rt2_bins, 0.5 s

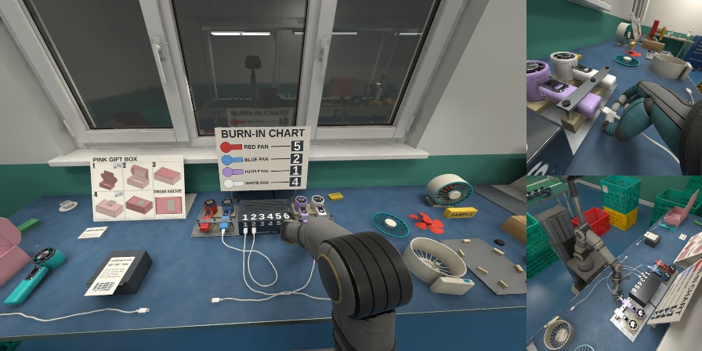R 508 -57 43, 57 -2 -82, 0 -100 3, 2, tips 17 28 90, 15 47 92, 6 38 52. Base. Camera 29 155 617, 85 -4 -53, -4 -100 0

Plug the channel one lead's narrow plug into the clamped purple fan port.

0 128 128 128 128 128 128 255 127 128 129 128 128 128 128 128 129 128 128 128
